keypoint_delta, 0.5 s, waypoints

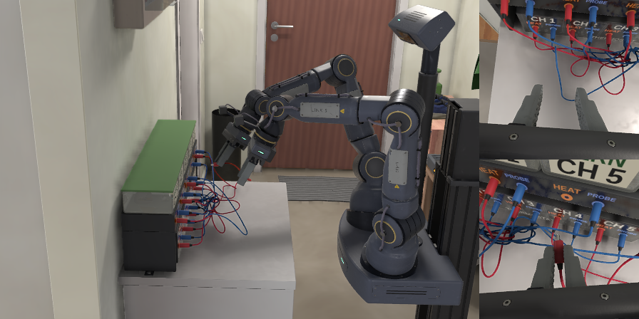R -53 698 1818, -54 82 -19, -32 1 95, 11. L 16 642 1551, -45 89 1, 3 0 100, 40. Base. Camera 858, 1 36 93, 100 -1 0

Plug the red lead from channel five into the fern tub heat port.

R459517458481500560502499541 L500500499 B500500500
